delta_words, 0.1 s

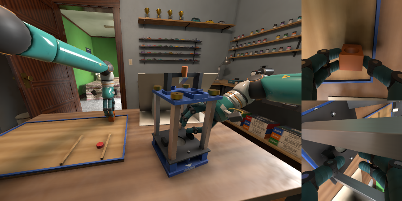R 127 187 307, -81 58 4, -58 -81 3, 22, tips 0 -20 145, 12 19 146, -12 19 146. L -218 230 511, 0 100 0, -9 0 100, 30, tips 0 23 145, 12 -24 146, -12 -24 146. Base. Head 19 17. Camera 284, 0 30 96, 100 0 0

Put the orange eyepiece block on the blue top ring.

R right 0 open 3t500498501i500500500m500500500 L up 20 tipaway 0 close 15t500473488i500523492m500524492 B500500500
